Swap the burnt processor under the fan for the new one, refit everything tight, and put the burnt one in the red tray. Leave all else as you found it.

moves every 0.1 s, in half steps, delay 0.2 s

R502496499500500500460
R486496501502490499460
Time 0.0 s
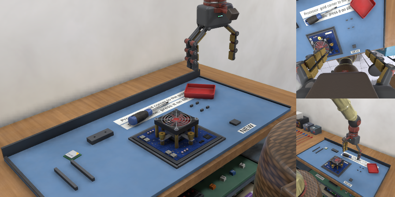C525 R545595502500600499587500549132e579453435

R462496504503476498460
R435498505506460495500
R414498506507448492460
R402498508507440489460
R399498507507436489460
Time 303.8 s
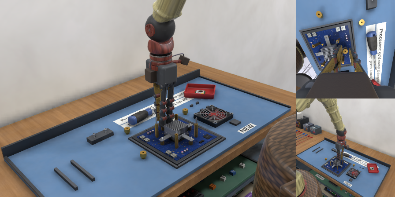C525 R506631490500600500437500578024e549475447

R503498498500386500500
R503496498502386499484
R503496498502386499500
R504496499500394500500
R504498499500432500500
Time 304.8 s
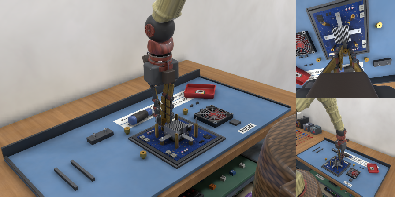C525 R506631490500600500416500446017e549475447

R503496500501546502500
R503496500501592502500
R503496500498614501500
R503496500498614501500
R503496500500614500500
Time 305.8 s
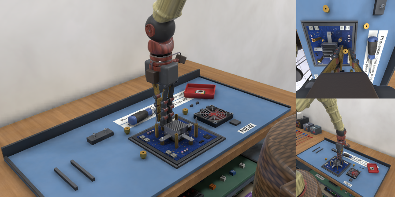C525 R506631490500600500438500579016e549475447

R502496499500614503500
R503496500500616500500
R502496499500614500500
R502496499498614501500
R502496499500614503500
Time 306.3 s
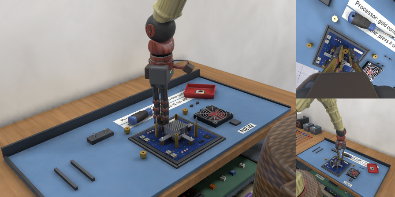C525 R506631490500600500537500593016e549475447

R502496499501614502500
R502496499500614503500
R503496500500614503500
R503496500498616501500
R503496500498616501500
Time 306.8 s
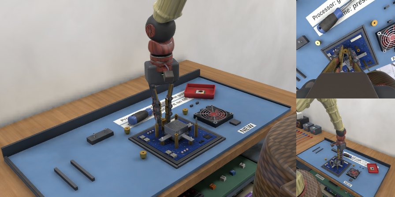C525 R506631490500600500599500515016e549475447

R503496500501614502500
R502496499501614502500
R503496500500614500500
R503496500500614500500
R503496500500614500500
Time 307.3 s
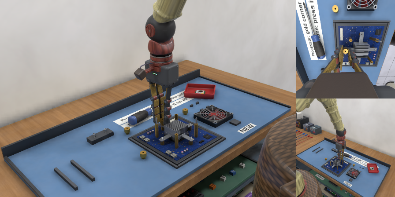C525 R506631489500600500562500422016e549475447

R503496500500614500510
R503496500500614500508
R503496500501606502500
R503496500501568502500
R503496500500526500500
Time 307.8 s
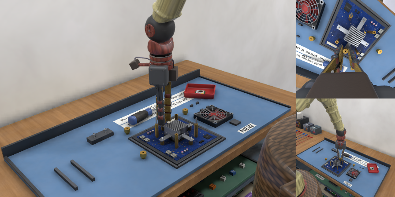C525 R506631489500600500464500407016e549475447

hold
R503498498500500500500
hold
hold
hold
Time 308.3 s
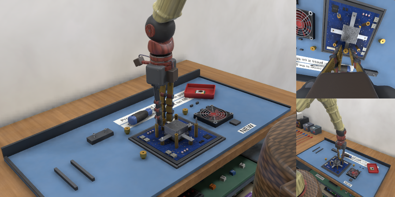C525 R506631490500600500446500416024e549475447

R502496499500454500500
R502496499500406500500
R502496499500386500500
R504498499500386500500
R504498499500386500500
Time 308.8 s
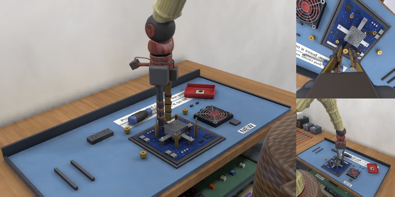C525 R506631489500600500496500400024e549475447

R503496500500386500500
R503496500500386500500
R503496500500386500500
R504498499500386500500
R503496500501386502500
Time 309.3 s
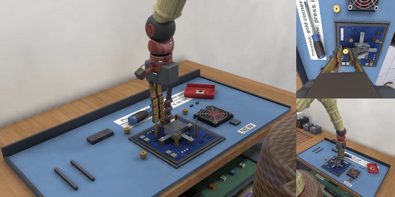C525 R506631490500600500578500438024e549475447

R503496500501386502500
R503496500502386499500
R502498499502386499500
R500498500500386500500
R502496499500386500500
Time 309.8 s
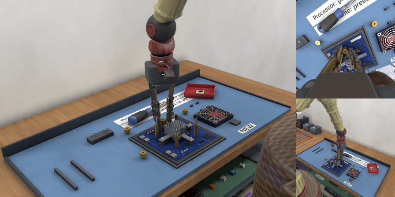C525 R507631490500600500593500537024e549475447

R503496500502386499484
R503496498502386499500
R503496498500394500500
R502496499500432500500
R503498500500474500500
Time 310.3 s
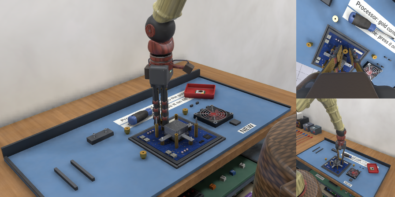C525 R506631490500600500507500600021e549475447

hold
hold
hold
hold
R503498500501546502500
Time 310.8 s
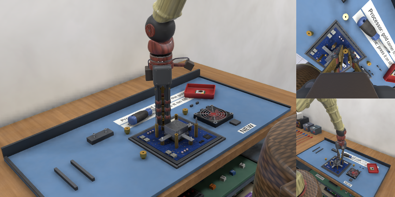C525 R506631490500600500495500600016e549475447

R503498500501592502500
R503498500498614501500
R503498500498616501500
R503498500500614500500
R503498500500614500500
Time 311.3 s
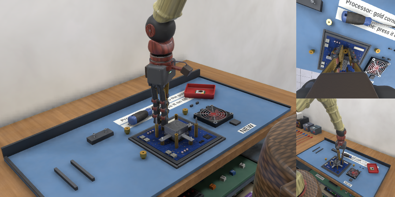C525 R506631490500600500555500583016e549475447

R503498500501616502500
R503498500501616502500
R503498500501614502500
R503498500498614501500
R503498500500616503500
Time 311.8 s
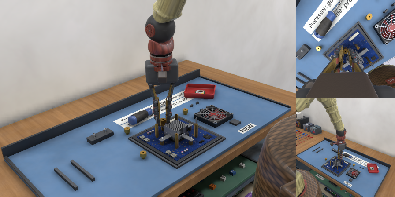C525 R506631490500600500600500494016e549475447

R502498499501616502500
R502498499500616500500
R503498500500610500500
R504498502500572500500
R503498500501528502500
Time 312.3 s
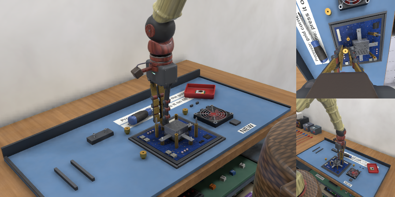C525 R506631489500600500538500408017e549475447

hold
hold
R503498500500530500500
R503498500500556500500
R503498500500544500500
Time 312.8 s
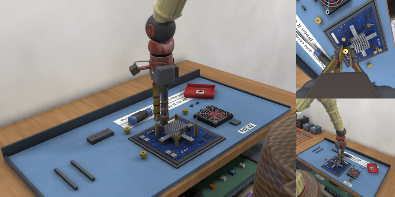C525 R506631489500600500525500403016e549475447

R503496500501518502500
hold
hold
R503496500500500500510
R503496500500500500509
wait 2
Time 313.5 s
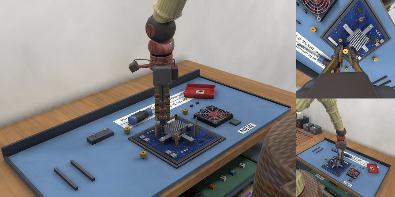C525 R506631490500600500500500400016e549475447

hold
hold
hold
hold
hold
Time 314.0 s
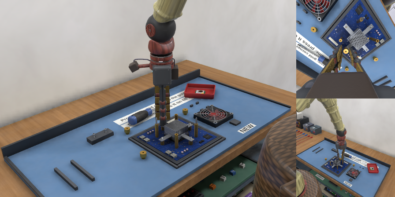C525 R506631490500600500500500400025e549475447

R503486498
R502472499500494500500
R502454499500462500500
R499446498500430500503
R489456499500416500500
R474472500500414500500
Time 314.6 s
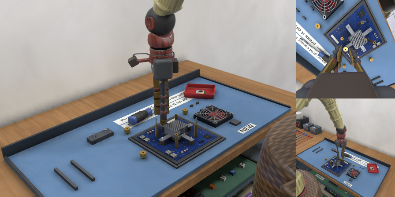C525 R506625490500600500518500402025e551472445

R456486502500408500500
R441492503500402500500
R439496500502400499500
R439498500500400500500
R440496498501398502500
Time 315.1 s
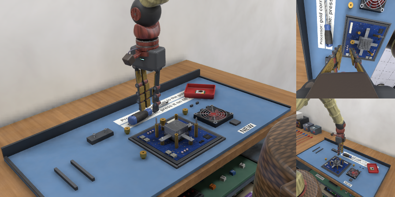C525 R495620490500600500586500448028e549471443

R443500499501398502500
R453512498501400502500
R466524501500400500500
R481540502500398500500
R493550501501402502500
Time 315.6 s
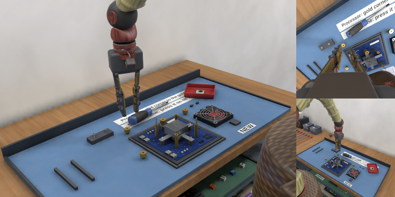C525 R480622490500600500593499537028e540477444

R503548498500418503500
R503534498501438502500
R503516498500466500500
R502504499500488500500
hold
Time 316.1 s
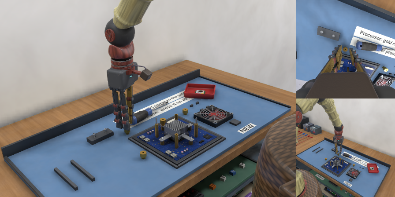C525 R478634490500600500544500590028e534484447

hold
R506504498
R505512496
R505516496
R502514499
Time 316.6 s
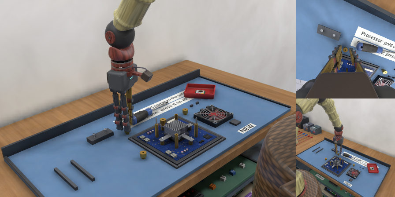C525 R479635490500600500543500590028e534485447

R503506500
hold
hold
R503496498500500500480
hold
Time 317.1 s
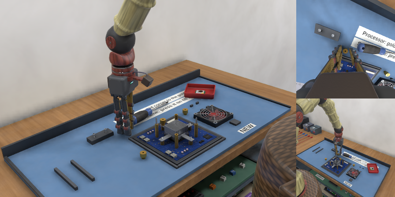C525 R479638490500600500543500590028e532487448

hold
hold
hold
hold
hold
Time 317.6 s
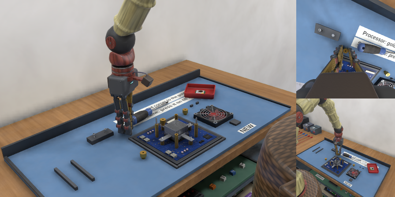C525 R479638490500600500543500590018e532487448

Re489496511
hold
hold
hold
hold
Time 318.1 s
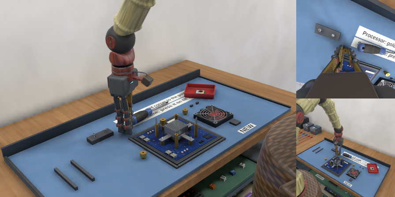C525 R479638490500600500543500590017e532487449

R503486500
R503474500501492502500
R502452499501460502500
R503434498500426500500
R503422498500408500500
R509428495499404498500
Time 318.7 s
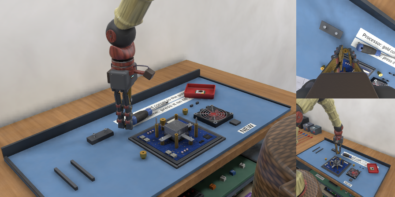C525 R479631490499600500524500597016e534483447

R522446486500402497500
R533464474502402499500
R550482461500400500500
R560492453500398500500
R566498451500396500500
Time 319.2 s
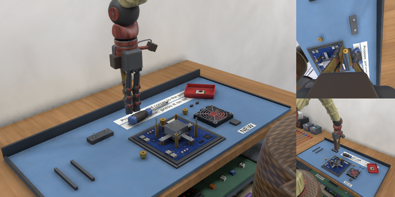C525 R483618486500600500440500580016e541473441

R566498451502396499500
R563496454502398499500
R558498455499404498500
R544508466499414498500
R530520479499424498500
